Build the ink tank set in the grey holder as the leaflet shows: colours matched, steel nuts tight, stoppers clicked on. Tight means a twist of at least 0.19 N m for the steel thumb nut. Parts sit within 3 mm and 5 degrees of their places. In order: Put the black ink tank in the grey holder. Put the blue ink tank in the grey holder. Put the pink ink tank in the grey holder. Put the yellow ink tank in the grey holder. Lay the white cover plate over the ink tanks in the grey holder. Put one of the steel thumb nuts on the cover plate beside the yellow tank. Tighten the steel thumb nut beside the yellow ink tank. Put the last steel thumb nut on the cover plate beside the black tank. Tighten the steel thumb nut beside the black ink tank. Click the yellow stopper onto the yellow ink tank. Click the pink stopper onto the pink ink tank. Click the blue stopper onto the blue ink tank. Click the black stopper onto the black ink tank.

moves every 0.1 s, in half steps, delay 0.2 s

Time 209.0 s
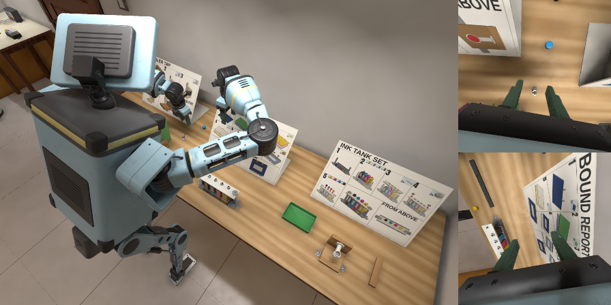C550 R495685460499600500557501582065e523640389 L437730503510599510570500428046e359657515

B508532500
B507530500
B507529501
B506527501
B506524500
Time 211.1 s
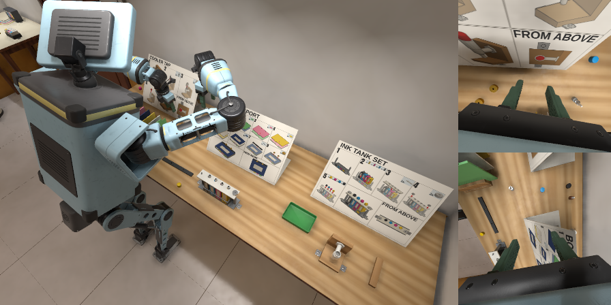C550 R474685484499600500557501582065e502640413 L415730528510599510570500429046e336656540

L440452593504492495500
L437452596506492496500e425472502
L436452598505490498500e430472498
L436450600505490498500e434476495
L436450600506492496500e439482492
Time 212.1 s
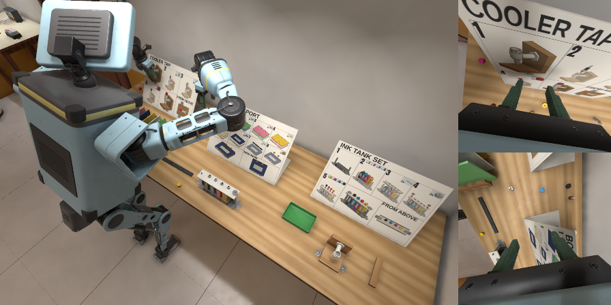C550 R474685484499600500557501582065e502640413 L382705576515597520580500440046e301645539

L436452600506492496500
L436452600507490498500e497484497
L435462602507490498500e510484502
L437480601508488496500
L449534579508486495500
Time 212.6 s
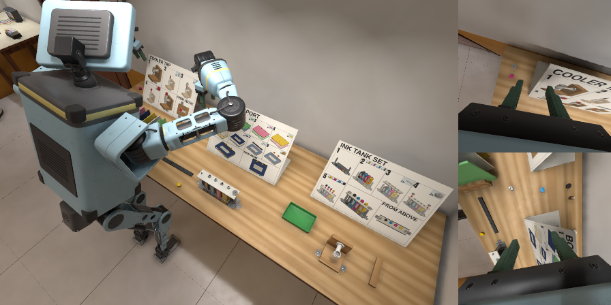C550 R474685484499600500557501582065e502640413 L364692602516595525585499447046e297643538

L466586551510488497500
L482618525510488497500
L497626509508490496500e496546499
L500630500507492498500e503546499
L503626499505492498500e510550497
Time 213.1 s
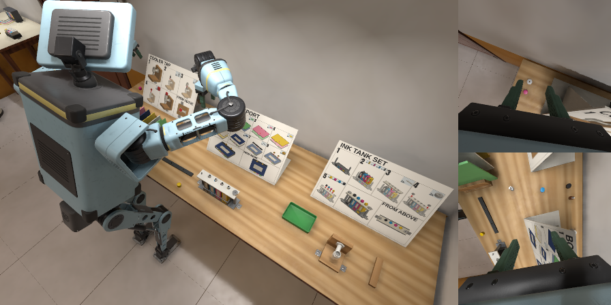C550 R474685484499600500557501582065e502640413 L353704620516593534590500457046e299649539

L501616498506492496500e515550501
L500602500505492498500e518544498
L500576500504494500500
L501550498503496499500
L500522500
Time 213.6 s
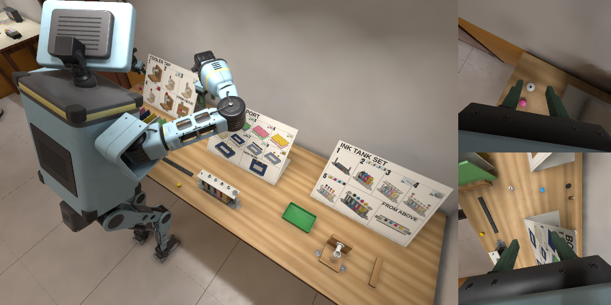C550 R474685484499600500557501582065e502640413 L352735621515590540593500464046e302662538

hold
L501502498
hold
hold
hold
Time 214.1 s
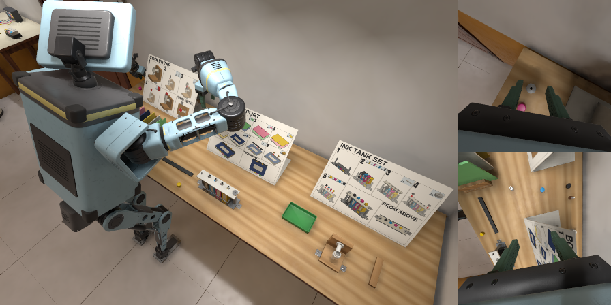C550 R474685484499600500557501582065e502640413 L353742621515590541594500465046e304665538

L498516499500500500497
L496534500500500500504
L496542499
L496538499
L498534499
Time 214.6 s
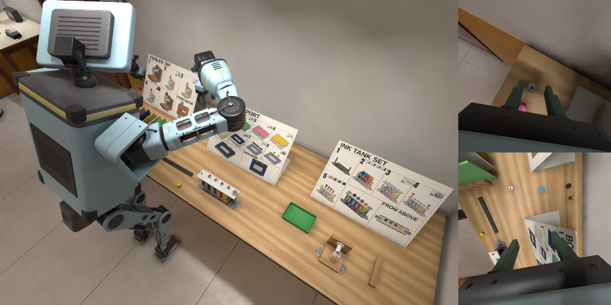C550 R474685484499600500557501582065e502640413 L352746621515590541594500465040e305667538

L500528500
L500514500
L500504500502500501503
hold
L500500500500500500465
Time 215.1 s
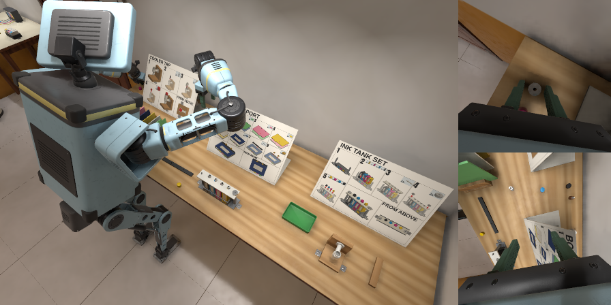C550 R474685484499600500557501582065e502640413 L352754620515590541594500465040e308672537

hold
hold
hold
hold
hold
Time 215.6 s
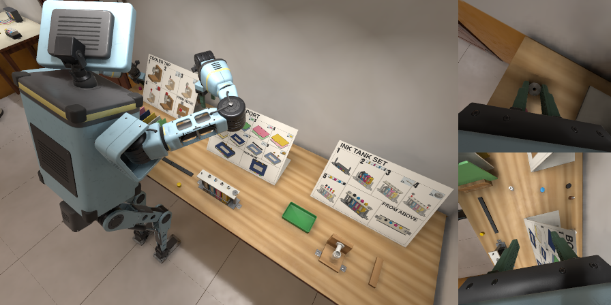C550 R474685484499600500557501582065e502640413 L352754620515590541594500465024e308672537

L500474500
L500446500
L499414502e468448505
L500392500e468440507
L500376500e465438502
L500372500500498500500e470444500
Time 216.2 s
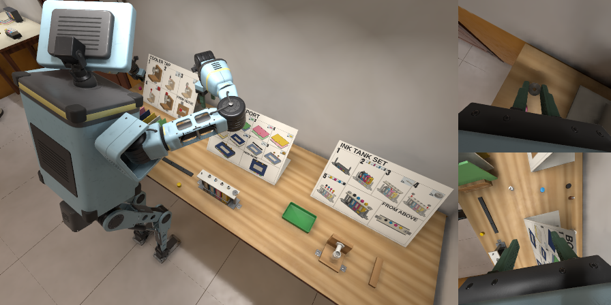C550 R474685484499600500557501582065e502640413 L352740621515590542594500465023e301662538

L500370500e475448497
L500370500e484450498
L503372499498498499500e494452500
L510376491e498452499
L530398464
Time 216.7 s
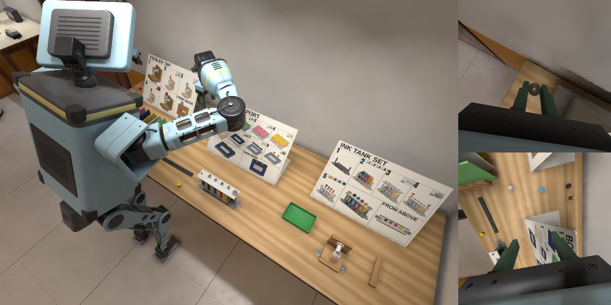C550 R474685484499600500557501582065e502640413 L352709620515590542594500466023e295650537

L551428436499498502500
L568474414
L576512402500498500500
L578532399
L577534401e523498506
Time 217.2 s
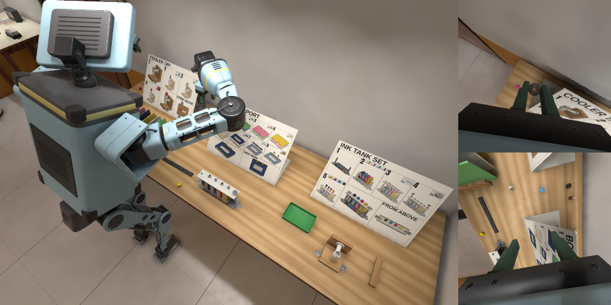C550 R474685484499600500557501582065e502640413 L362687608514590542595500468023e294642537

L578536399
L578534399498498499500
L578538399
L577532401e564504513
L577534401e575502511
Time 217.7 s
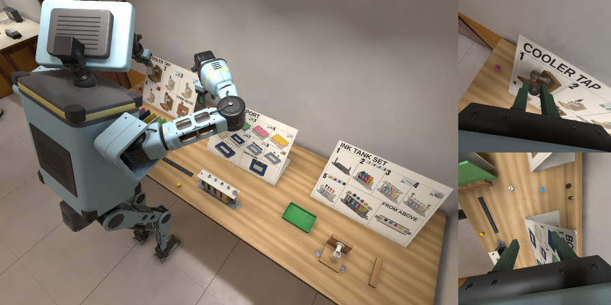C550 R474685484499600500557501582065e502640413 L383696582513590542595500470023e301643539

L575532402498498499500e583506507
L577532401498498499500
L575536400
L576534402
L577532401500498500500
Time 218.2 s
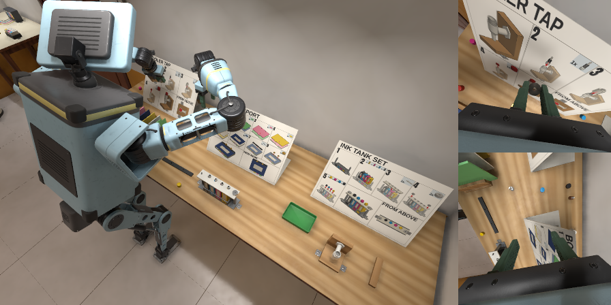C550 R474685484499600500557501582065e502640413 L404705555513590542596500471023e321645541

L577534401e607518475
L576532402e608516467
L569530410498500499500
L559528420
L545518442500498500500
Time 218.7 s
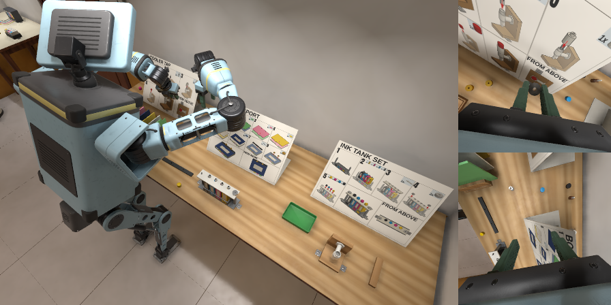C550 R474685484499600500557501582065e502640413 L425714529512590543596500472023e349650536

L529512462
L515506482
hold
L500500500
hold
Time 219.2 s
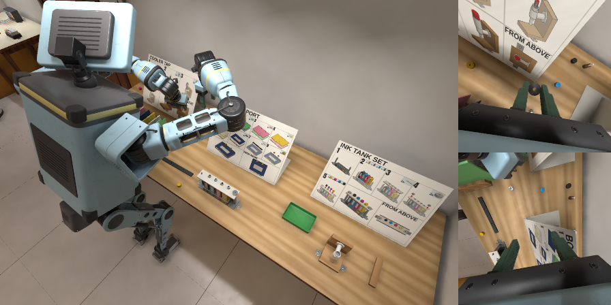C550 R474685484499600500557501582065e502640413 L436718515512590543596500473023e363654529

hold
B497496495
B491491487
B483484479
B477478471
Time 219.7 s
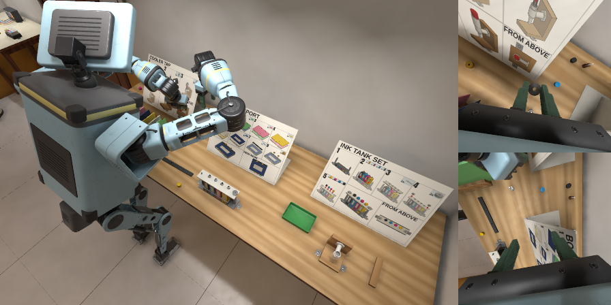C550 R474685484499600499557501582065e502640412 L436718515512590542596500472023e364654529

B472474464
B468471458
B465468455
B464467453
B464467453
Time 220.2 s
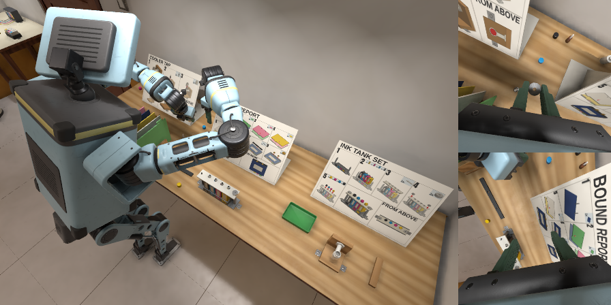C550 R484686453499600500566501575065e503640379 L450718488517590541592500461023e380654511

B466469455
B469471459
B473475464
B478479471
B484485479
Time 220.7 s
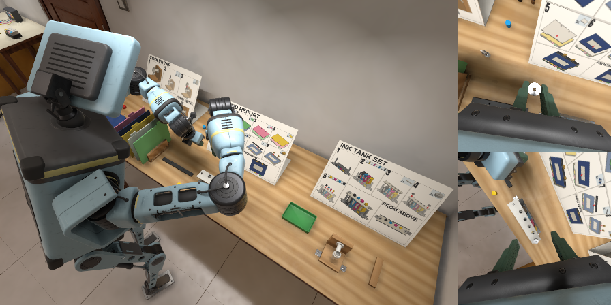C550 R492685403499600500579501562065e497640323 L465718444524590537584500445023e401654477

B491491488
hold
hold
hold
hold
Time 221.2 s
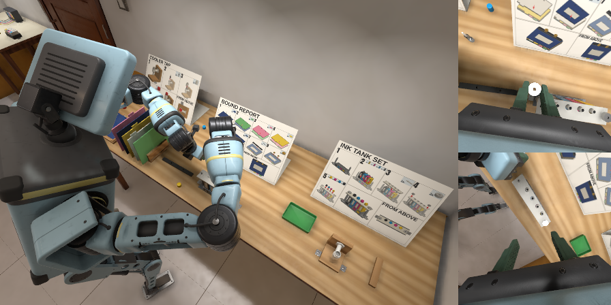C550 R492685388499600500582500557065e494640311 L467718430526590536581500441023e405654469

hold
hold
hold
hold
R499500478500498500497 L496504477
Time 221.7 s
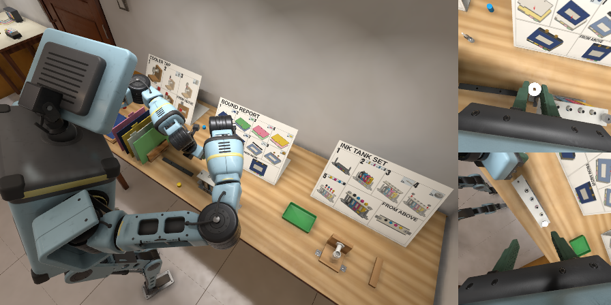C550 R492685388499600500582501557065e494640312 L468718430526590536581500441023e405654469

R498500454500494500489 L491508450
R494500430500490500500 L486510427500498500500
R493500414500488500493 L485512420
R495500411500488500500 L487512431
R496500420499488502497 L491508454
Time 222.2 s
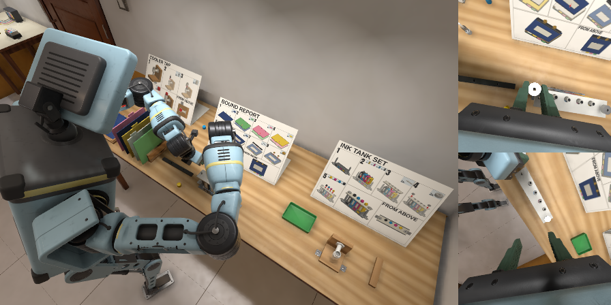C550 R492685377500600500579500562048e492641298 L466720419526590536581500442023e410657461

R494500440499490502500 L496504477
R496500460500494500500
R499500480
hold
hold
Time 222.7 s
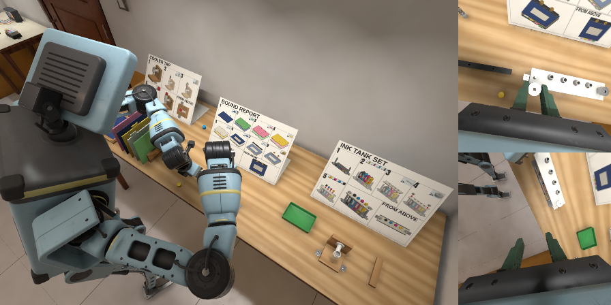C550 R491685361500600501573500568044e489643284 L464722410526590536581500442023e412658457

hold
hold
L501500503
L504504506
L506506507
L506508507
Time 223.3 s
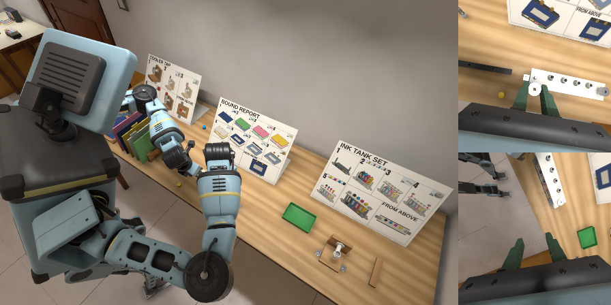C550 R491685360500600500573500568044e489643284 L464722411526590536581500442023e412658457

L506506507
L505506508
L505506508
L506508507
L506508507
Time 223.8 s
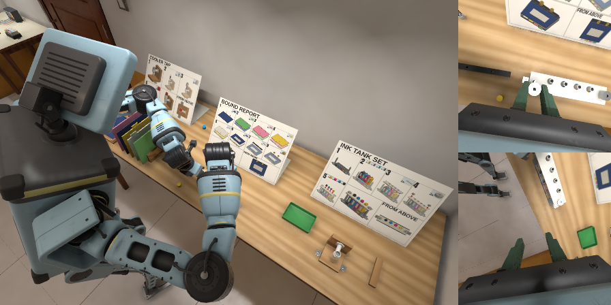C550 R491685361500600500573500568044e489643284 L466723413526590536581500442023e412659458

L506506507
L506506507
L504508506
L504510506
L503510503
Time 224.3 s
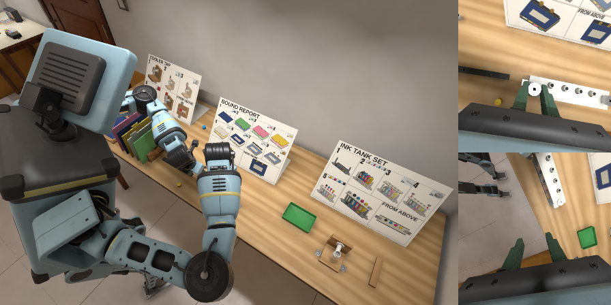C550 R491685361500600500573500568044e489643284 L467725415526590536581500442023e411660458

L501510503
L500510500
L500512500
L500512500
L500512500
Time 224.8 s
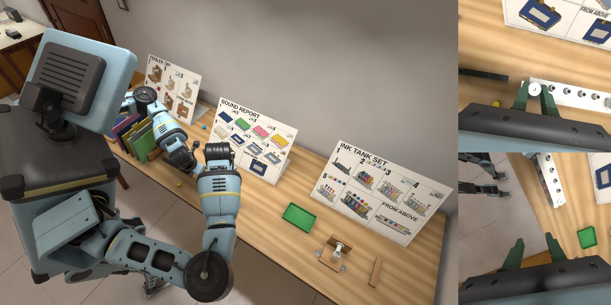C550 R491685361500600500573500568044e489643284 L468728416526590536581500442023e411661458

L500512500
L499512502
L500500500
L499500502
hold
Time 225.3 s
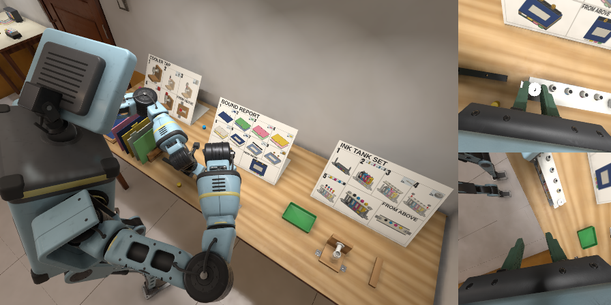C550 R491685360500600500573500568044e489643284 L468730415526589536581500442023e411663457

hold
hold
hold
L499500502498498499514
L499500502498498499511
hold
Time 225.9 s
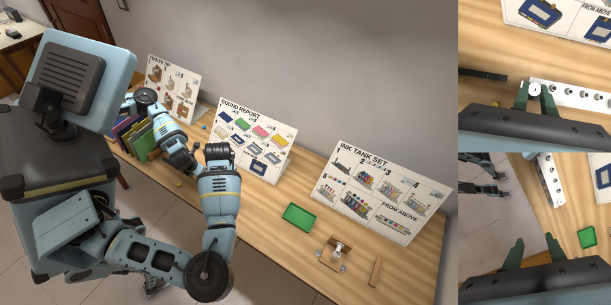C550 R491685360500600500573500568044e489643284 L468730415526590536581500442022e411663458

hold
L501500498499500502500
L501502498488500510500
L499504497474500518500
L498504499462500527500
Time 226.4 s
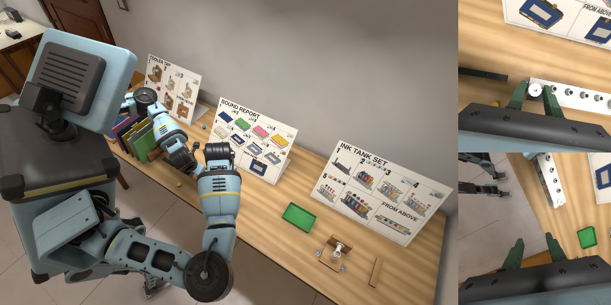C550 R491685361500600500573500568044e489643284 L468730416525590535582500442033e411663458

L499504497459502530500
L499502497465502525500
L499500497474500518474
hold
L500500500497500503500
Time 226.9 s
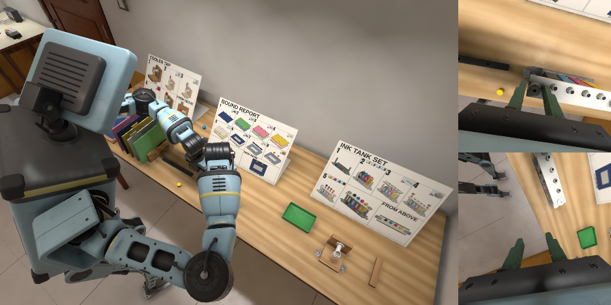C550 R491685361500600500573500568044e489643284 L468731415503600503581500442033e407668462

hold
hold
hold
L500500500500522500504
L500500500500548500500
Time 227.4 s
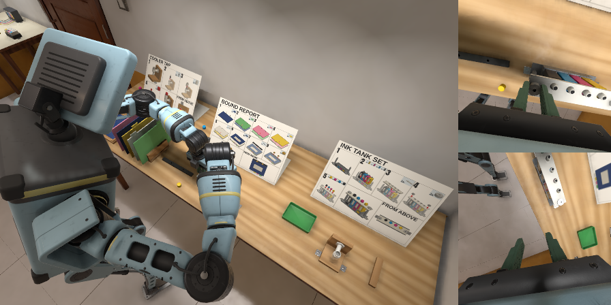C550 R491685361500600500573500568044e489643284 L468731415500600500581500442022e407668462

L500500500500570500500
L501500498501584498500e502488501
L501500498499592497500
L501502498499594497500
L501502498501594498500
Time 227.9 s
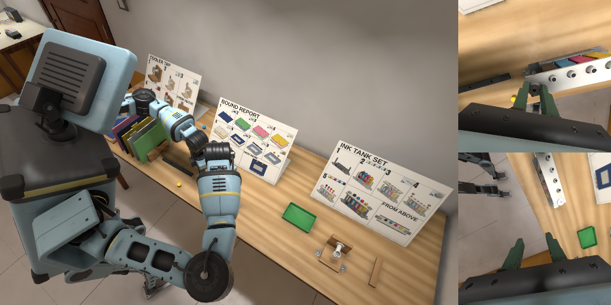C550 R491685361500600500573500568044e489643284 L468731415500600500530500405023e408666462

L499502497501592498500
L499502497498578499500e502490501
L499502497500560500515
L499500497500534500509
L500500500
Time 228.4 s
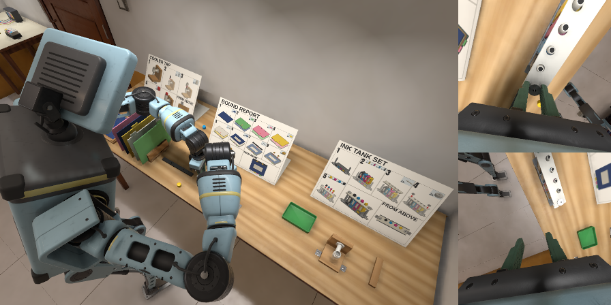C550 R491685361500600500573500568044e489643284 L468731414500600500461500408023e408665462

hold
L499500502500494500500
L500500500500472500500
L498500499500446500500
L497500501500420500500
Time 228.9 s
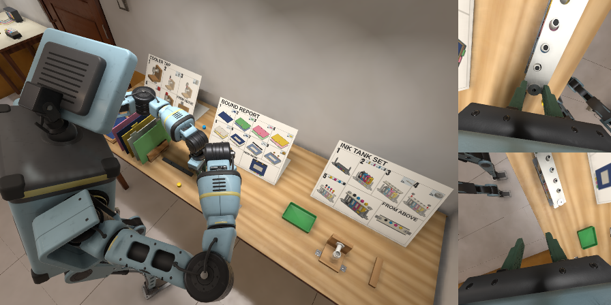C550 R491685361500600500573500568044e489643284 L467731414500600500455500411032e408664462

L499500502499402502500e497504501
L500500500499392502500
L500500500499390502500
L500502500499390502500
L502500501499390502500e500506500
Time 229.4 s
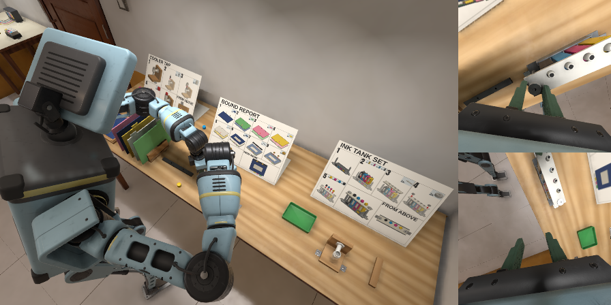C550 R491685361500600500573500568044e489643284 L467731414500600500545500411032e407667463

L500500500501392503500
L500500500501392503500
L500500500500390500500
L500500500500390500500
L500500500499392502500e498508499
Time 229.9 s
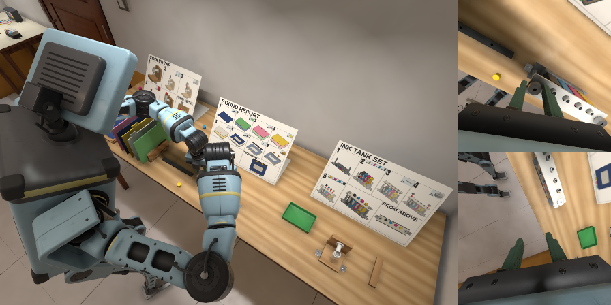C550 R491685360500600500573500568044e489643284 L467731414500600500598500481032e407669462

L500500500499390502500
L500500500499390502500
L500500500499392502500
L499500502499390502500e497512497
L500500500499390502500
